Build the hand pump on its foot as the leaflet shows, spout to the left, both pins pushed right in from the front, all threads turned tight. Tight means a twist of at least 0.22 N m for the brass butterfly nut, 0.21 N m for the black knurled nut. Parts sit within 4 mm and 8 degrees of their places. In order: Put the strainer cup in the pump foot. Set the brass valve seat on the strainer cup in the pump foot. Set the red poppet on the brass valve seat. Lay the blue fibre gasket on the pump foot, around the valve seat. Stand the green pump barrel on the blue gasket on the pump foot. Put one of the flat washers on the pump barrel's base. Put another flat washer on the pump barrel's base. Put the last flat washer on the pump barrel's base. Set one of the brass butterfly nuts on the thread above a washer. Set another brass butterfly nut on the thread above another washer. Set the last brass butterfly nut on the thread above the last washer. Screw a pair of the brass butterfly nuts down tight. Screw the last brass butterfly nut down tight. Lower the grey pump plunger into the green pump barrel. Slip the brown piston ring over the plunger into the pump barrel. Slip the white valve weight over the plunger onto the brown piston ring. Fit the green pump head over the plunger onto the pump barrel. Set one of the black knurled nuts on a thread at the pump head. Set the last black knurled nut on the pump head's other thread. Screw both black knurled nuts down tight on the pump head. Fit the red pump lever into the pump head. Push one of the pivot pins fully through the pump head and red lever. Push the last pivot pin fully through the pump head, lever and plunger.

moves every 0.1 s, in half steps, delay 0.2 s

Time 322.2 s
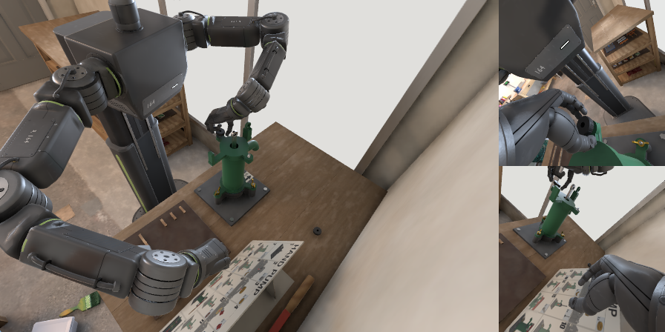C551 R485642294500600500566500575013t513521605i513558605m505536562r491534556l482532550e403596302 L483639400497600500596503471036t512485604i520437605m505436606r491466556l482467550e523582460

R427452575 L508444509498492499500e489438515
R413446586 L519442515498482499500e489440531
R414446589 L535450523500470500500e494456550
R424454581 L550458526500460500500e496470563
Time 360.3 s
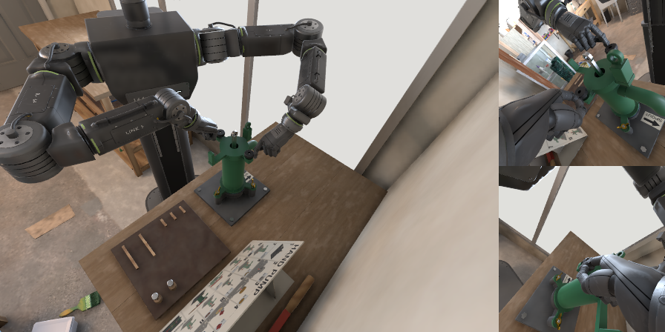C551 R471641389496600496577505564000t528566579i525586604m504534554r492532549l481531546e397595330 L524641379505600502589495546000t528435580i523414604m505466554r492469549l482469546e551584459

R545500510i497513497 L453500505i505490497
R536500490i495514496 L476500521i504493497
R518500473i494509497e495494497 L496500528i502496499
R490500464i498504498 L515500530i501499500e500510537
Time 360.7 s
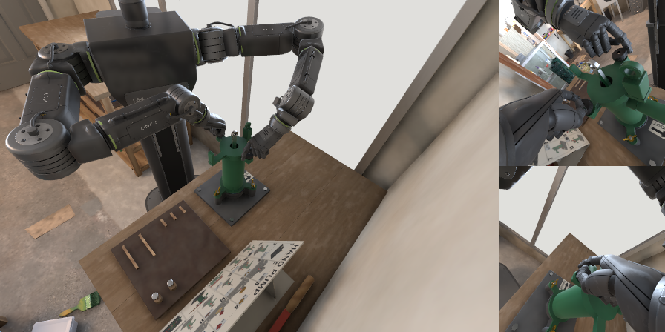C551 R477641394496600497576505565000t528566579i529587603m504534554r492532549l481531546e405595332 L515641377505600503588494546000t528435580i523410603m505466554r492469549l482469546e550582455

R466498462i500499500 L529498530e499510538
R454496464 L539496529i499503501
R453500469i501494503 L544500528
R457500482i502489505 L545498514i496507503
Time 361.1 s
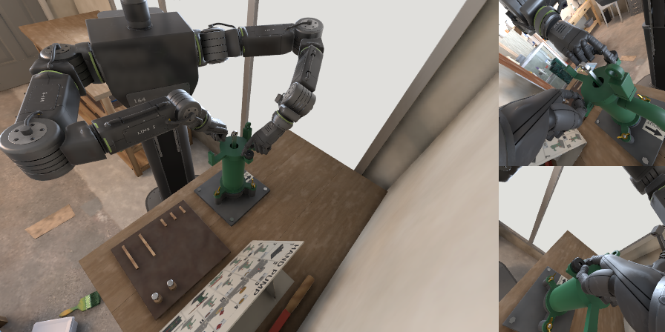C551 R479641389496600497577505564000t528566579i523598599m504534554r492532549l481531546e402594331 L517641381505600502589495546000t528435580i525402600m505466554r492469549l482469546e550584460

R461502496i506487506 L539498497i495508504
R468502503i508484507 L521498480i496507503
R475500507i510490505 L500498472i498503502
Ri511484507 L477496473i499500500
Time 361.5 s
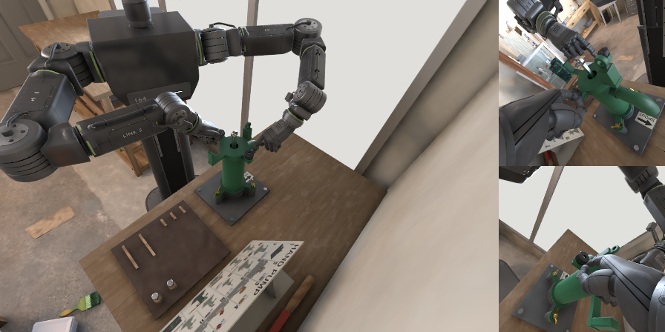C551 R473641385496600497578505562000t528566579i516602597m504534554r492532549l481531546e395594330 L526641384504600502589495546000t528435580i525407601m505466554r492469549l482469546e550585464

Ri508487505 L461496475
Ri501497501 L454498476
Ri498504499 L449502476i501494498
L445504487i503489497e500488472
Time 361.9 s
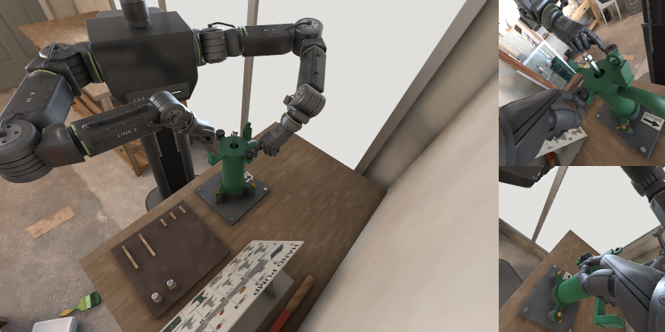C551 R470641385496600497577505563000t528566579i526588603m504534554r492532549l481531546e393594329 L524641379505600502589494546000t528435580i523416605m505466554r492469549l482469546e551584459

L448500502i504487496e499488490
Ri499502499 L465498521i506490497
L488496532i503494498
L517500535i501499500
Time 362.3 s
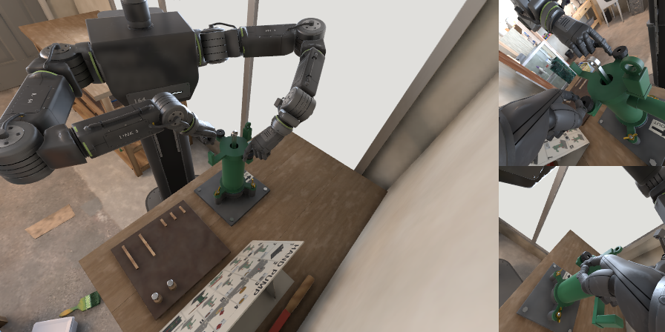C551 R470641385496600497577505564000t528566579i525592603m504534554r492532549l481531546e393594329 L515641376505600503588494546000t528435580i523409602m505466554r492469549l482469546e551582455

L538500531
L547500527i499502501
L546500524
L541500512i496508503
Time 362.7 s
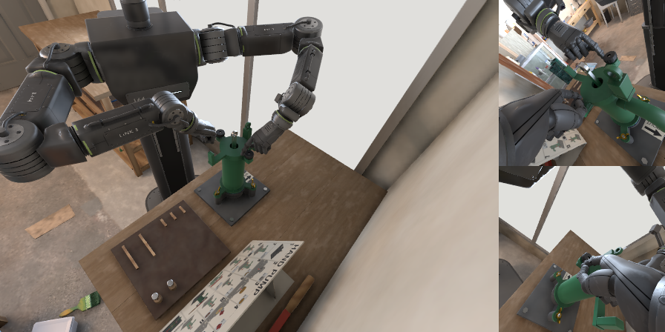C551 R470641385496600497577505564000t528566579i524593602m504534554r492532549l481531546e394594329 L518641382505600502589495546000t528435580i527400599m505466554r492469549l482469546e550583460

L538500499i495514506
L528502491i494515507
Li493512506
Li495504502
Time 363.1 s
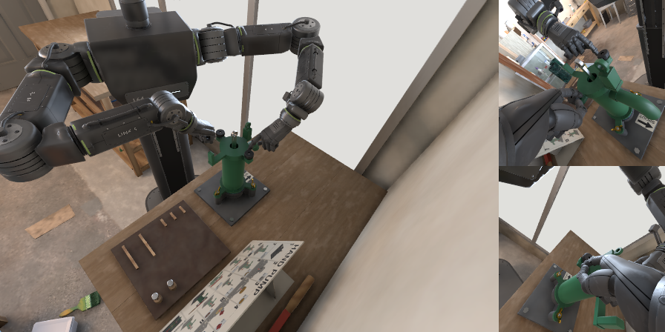C551 R470641386496600496577505564000t528566579i524593602m504534554r492532549l481531546e394594329 L523641384505600502589495545000t528435580i531400598m505466554r492469549l482469546e550585464

Li499498499
Li500496499
hold
hold
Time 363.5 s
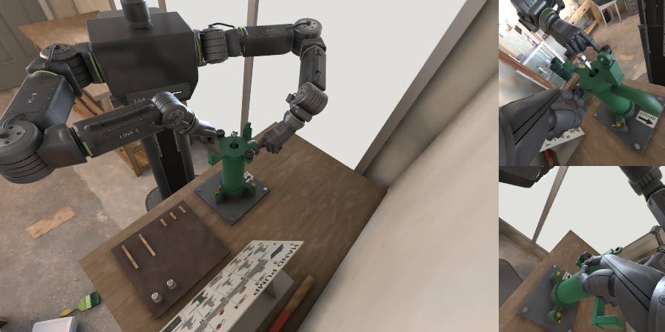C551 R470641385496600497577505564000t528566579i524593602m504534554r492532549l481531546e394594329 L526641383505600502589495546000t528435580i523411603m505466554r492469549l482469546e550585463

hold
L498500499
hold
L497498501
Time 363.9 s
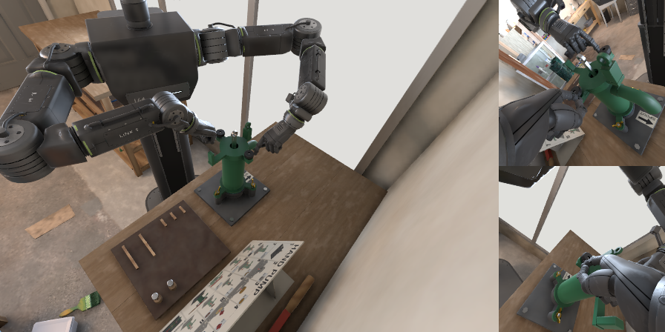C551 R470641385496600497577505564000t528566579i524593602m504534554r492532549l481531546e394594329 L526641383505600502589495546000t528435580i524408602m505466554r492469549l482469546e550585463

hold
hold
R497482501 L497482501
R497468501 L497466501
R497468501 L497466501
